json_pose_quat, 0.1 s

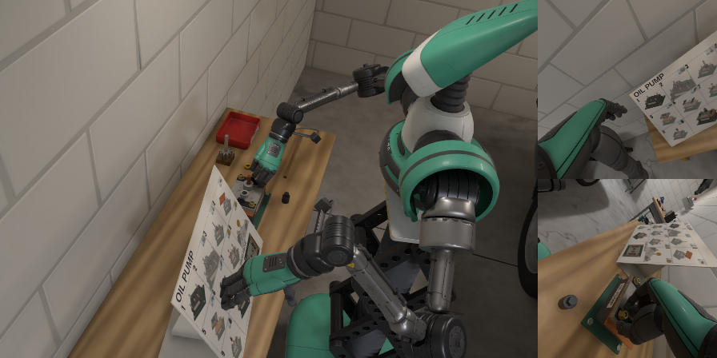R 405 -133 83, 30 -4 -95, 11 99 0, 11, tips 16 28 124, 15 64 125, 7 44 74, -10 40 66, -21 39 59. L 372 465 343, 0 0 -100, -100 0 0, 96, tips 15 12 123, 21 -106 124, 4 -106 125, -13 -107 122, -28 -104 102. Base. Camera 390 1023 1132, 0 -74 -67, -99 -9 11
{"right": {"position": [0.405, -0.133, 0.083], "rotation": [0.150, 0.052, 0.987, -0.010], "gripper": 0.011, "thumb": [0.016, 0.028, 0.124], "index": [0.015, 0.064, 0.125], "middle": [0.007, 0.044, 0.074], "ring": [-0.010, 0.040, 0.066], "little": [-0.021, 0.039, 0.059]}, "left": {"position": [0.372, 0.465, 0.343], "rotation": [0.001, -0.707, 0.707, 0.000], "gripper": 0.096, "thumb": [0.015, 0.012, 0.123], "index": [0.021, -0.106, 0.124], "middle": [0.004, -0.106, 0.125], "ring": [-0.013, -0.107, 0.122], "little": [-0.028, -0.104, 0.102]}, "base": [0.000, 0.000, 0.000]}

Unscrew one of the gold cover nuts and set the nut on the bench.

{"right": {"position": [0.406, -0.133, 0.085], "rotation": [0.156, 0.135, 0.978, -0.020], "gripper": 0.004, "thumb": [0.015, 0.034, 0.124], "index": [0.015, 0.060, 0.125], "middle": [0.007, 0.044, 0.073], "ring": [-0.010, 0.040, 0.065]}, "left": {"position": [0.373, 0.465, 0.342]}}
